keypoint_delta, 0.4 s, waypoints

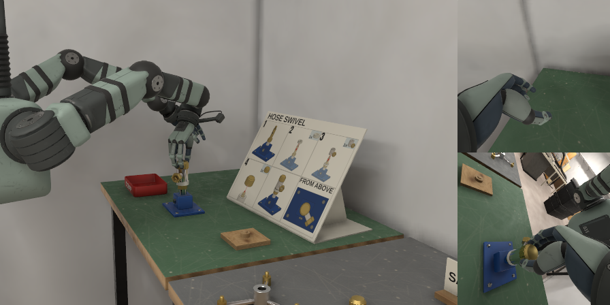R -128 306 1349, 0 100 0, -42 -1 -91, 28, tips 12 19 104, 20 59 105, 5 60 105, -8 34 52. L -97 289 1656, 56 81 -17, -28 0 -96, 33, tips 13 -7 105, 12 -70 105, 5 -36 62, -9 -34 55. Base. Camera 442, 0 20 98, 100 -1 0

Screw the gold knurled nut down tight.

R500500499514501465489501537t503529490i498485496m500484495r500500497 L501499499498502496500501505t500501500i501500500m500500499r500500500 B500500500
